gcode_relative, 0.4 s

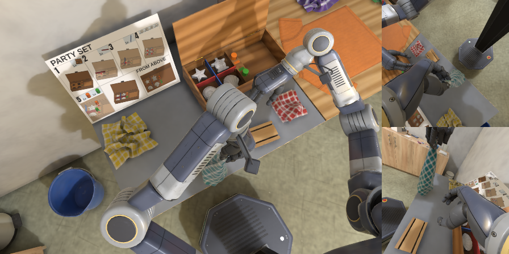R 483 -173 223, -23 21 -95, 17 97 18, 44, tips 14 18 124, 24 76 126, 6 76 126, -10 40 66, -21 39 60. L 377 43 322, -2 49 -87, 22 85 47, 0, tips 16 -44 122, 24 -54 124, 6 -52 124, -10 -43 56, -22 -42 51. Base. Camera 303 173 946, 29 -14 -95, -47 -88 -1

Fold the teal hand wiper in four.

T1 G91 G1 X0.0 Y0.0 Z0.0 A0.0 B0.0 C0.0 S43.5
T2 G91 G1 X-2.4 Y-4.2 Z0.3 A-7.1 B6.2 C-5.1 S0.1
